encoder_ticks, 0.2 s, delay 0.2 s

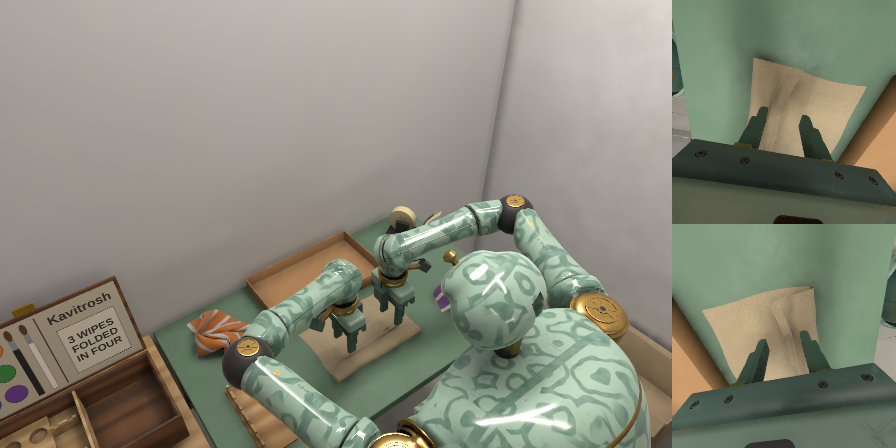R joints 112 27 -100 102 125 -98 15, 504 -86 61, 0 1 -100, -100 0 0, 44. L joints 110 21 -98 98 125 -100 17, 508 54 59, 0 -1 -100, 100 0 0, 45. Torso joints 201. Base. Camera -163 510 1087, 64 -43 -64, -58 -81 -4
3321,2350,906,3211,3467,938,2215,44,3295,2288,937,3162,3467,909,2244,45,201,0,0,2048

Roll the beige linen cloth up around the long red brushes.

3295,2318,927,3041,3479,908,2094,28,3269,2252,960,2981,3473,879,2115,29,201,0,0,2048
